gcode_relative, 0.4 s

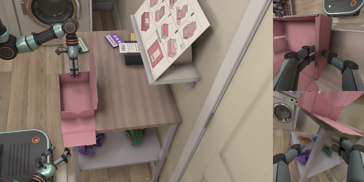R 329 -255 755, 53 84 -9, 79 -46 40, 60, tips 0 -39 145, 12 37 147, -12 38 146. L 421 94 862, -1 -50 -87, 1 87 -50, 9, tips 0 17 144, 12 -9 146, -12 -9 146. Base. Camera 421 -941 1967, 20 62 -76, 98 -19 10

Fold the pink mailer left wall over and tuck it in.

T1 G91 G1 X0.0 Y0.0 Z0.0 A0.0 B0.0 C0.0 S60.3
T2 G91 G1 X-1.1 Y-18.4 Z41.4 A-7.6 B-0.7 C-2.9 S0.0
T2 M100 (thumb) 0.0 2.6 1.1
T2 M100 (index) 0.0 -3.2 1.3
T2 M100 (middle) 0.0 -2.2 1.3
